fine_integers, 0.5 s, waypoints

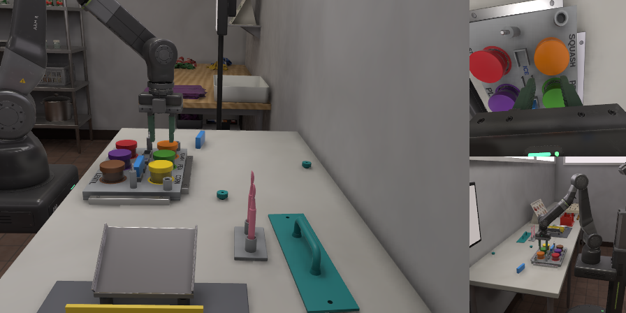R 419 79 951, 0 -1 -100, 100 -3 0, 40. Base. Camera 558 -970 1268, 6 94 -33, 100 -5 4
41868,7894,95086,22553,21811,-118,4033,0,0,0

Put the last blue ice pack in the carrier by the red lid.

49227,24975,94886,23439,20949,-25,4033,-6,13,1
